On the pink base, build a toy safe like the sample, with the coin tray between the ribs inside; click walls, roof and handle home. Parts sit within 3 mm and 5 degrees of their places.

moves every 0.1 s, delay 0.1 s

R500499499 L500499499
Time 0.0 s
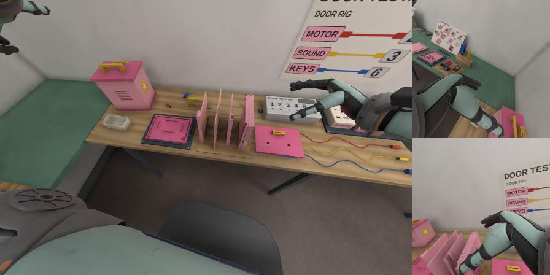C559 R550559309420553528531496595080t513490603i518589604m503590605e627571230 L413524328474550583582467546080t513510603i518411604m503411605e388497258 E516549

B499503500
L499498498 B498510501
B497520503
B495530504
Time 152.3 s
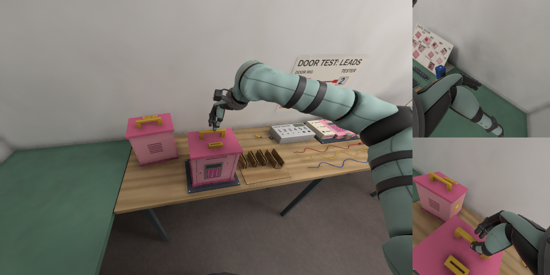C542 R509572345476596483477512597014t513526604i520553605m505553605e594539302 L380529277442550564555467577080t513510603i518411604m503411605e387503203 E490532

R499498498510502487500t500504500i500496500m500496500
R499499498509501488500t500504500i500495500m500496500
R499501498506501491500t500504500i500495500m500496500
R499501498504501494500t500504500i500495500m500496500
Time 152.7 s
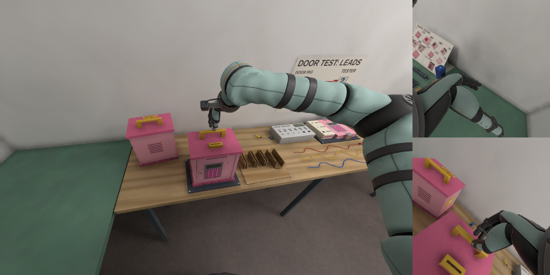C542 R509572345495600497481502598005t513530604i520548605m505549605e589534304 L380529277442550564555467577080t513510603i518411604m503411605e387503203 E490532

R500501498t500504500i500495500m500495500
R501500499t500504500m500495500
Rt500504499i499498499m500498499
Rt501509497i498495498m500496498
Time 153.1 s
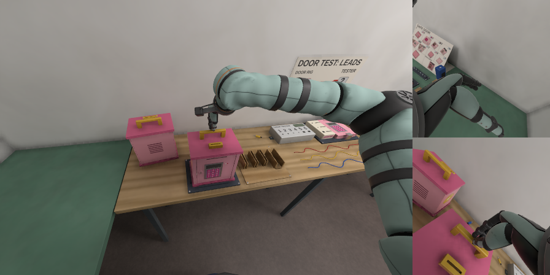C542 R509573345500600500482500598000t513534605i521543606m505544605e587533305 L380529277442550564555467577080t513510603i518411604m503411605e387503203 E490532

Rt501509497
Rt500504499i499497500m500498500
R501500499
R501502499
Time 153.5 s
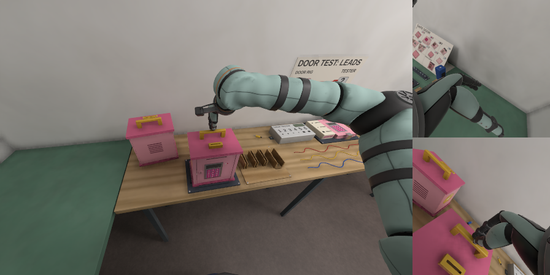C542 R509573345500600500482500598000t513536604i520542606m506543605e587533305 L380529277442550564555467577080t513510603i518411604m503411605e387503203 E490532

R501503498i500498499
R501503498t501504499
R501505498
R501507498t501508498i499498499m499497499
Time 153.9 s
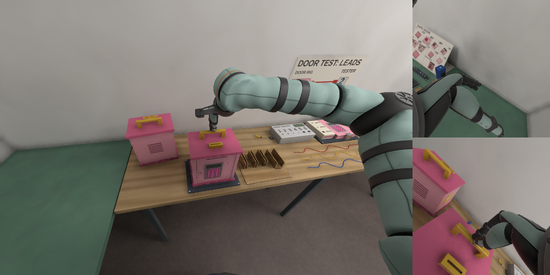C542 R509574345500600501482499598000t512535605i520540605m506542605e587534305 L380530277442550564555467577080t513510603i518411604m503411605e387503203 E490532

R501508498t501509497i499498499
R501509498t502510497i499497499
R501510498t502511496m500497499
R501511499t502511496i499496499m500496499
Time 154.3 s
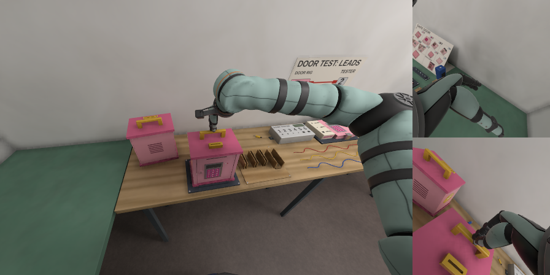C542 R509574345500600501482499598000t512536605i520540605m505541604e587534306 L380530277442550564555466577080t513510603i518411604m503411605e387503204 E490532

R501511498t502512495m500496498
R501510498t502514495i498495498
R501507499m500495498
R501504499t502515494i498494497
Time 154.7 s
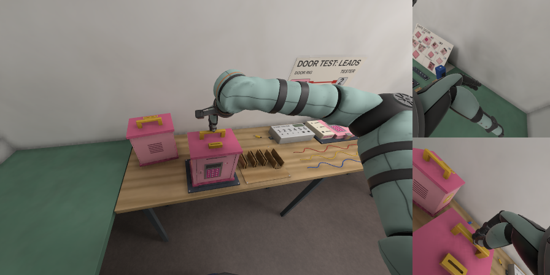C542 R509574345499600501482499598000t512536605i520540605m505541604e587535306 L380530278442550564555467577080t513510603i518411604m503411605e387503204 E490532

R501500499
R501496499
R501492499t501510496i499496498m499497498
R501489499t501505498i499499499m499499499
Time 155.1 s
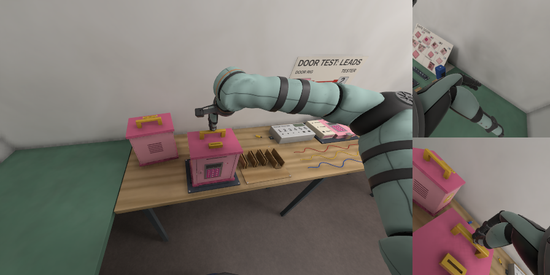C542 R509573345500600500482500598000t513537604i520541605m506541605e587534305 L380529277442551564555467577080t513510603i518411604m503411605e387503203 E490532

R501492498t501506498i499498499m499498499
Rt501509497i498496499m500496498
Rt501510496i498495498
Rt501511496i498494498m500495498
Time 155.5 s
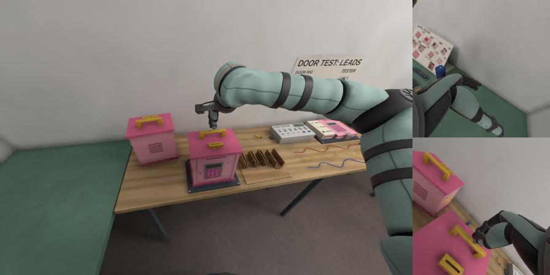C542 R509571345500600500482500598000t513537604i520542606m505542605e587532305 L380529277442550564555467577080t513510603i518411604m503411605e387503203 E490532

Rt501509497i499495498m499496498
hold
Rt501506497i499497498m499498498
Rt501496499i501506501m500506500
Rt500486500i501513501m500514501
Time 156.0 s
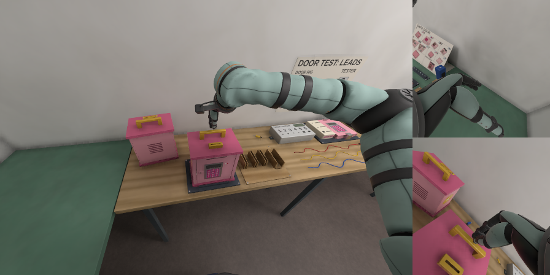C542 R509571345500600500482500598000t513538604i520542605m505542605e587532304 L380529277442550564555467577080t513510603i518411604m503411605e387503203 E490532

Rt500484500i501514501m500515501
Ri500511500m500511501
Rt500493500
Rt500498500i499502499m500501499
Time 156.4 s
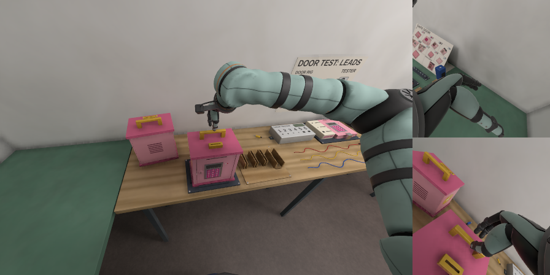C542 R509571345500600500482500598019t513524604i521555606m505556606e587532304 L380529277442550564555467577080t513510603i518411604m503411605e387503203 E490532

Rt500500501m500499500
Rm500499500
hold
R500500499
hold
